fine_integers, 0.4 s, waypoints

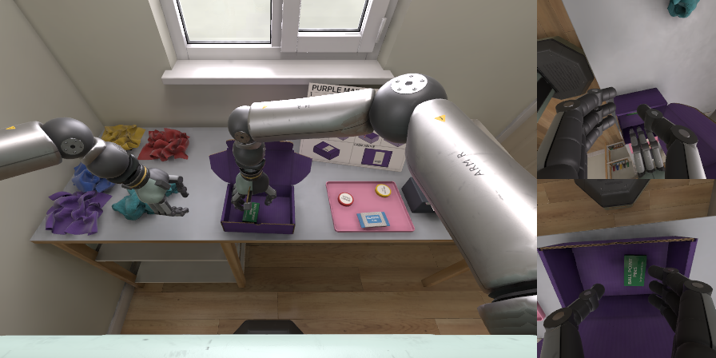R 516 45 868, 2 -1 -100, 2 100 -1, 62, tips 0 -40 145, 23 38 146, 0 40 146, -23 39 146. L 491 260 909, 15 -35 -93, 95 -20 23, 29, tips 0 24 145, 23 -23 147, 0 -23 147, -23 -23 147. Base. Head 0 52. Camera 131 3 1481, 61 0 -79, 0 -100 0
51643,4524,86783,379,31215,-99,6231,0,-4042,14506,2303,3796,14607,0,3959,14632,-2303,3864,14638,49122,26013,90884,21797,16983,-1431,2899,0,2402,14463,2303,-2284,14679,0,-2267,14681,-2303,-2296,14674,0,0,0,-10,9077

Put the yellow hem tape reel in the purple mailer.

51623,-9915,88720,-1682,30562,118,8867,0,-5394,14507,2303,5196,14608,0,5269,14637,-2303,5244,14641,49117,25954,90902,21801,16984,-1418,2971,0,2445,14474,2303,-2273,14704,0,-2251,14693,-2303,-2329,14682,-3,-7,-1,-28,9059
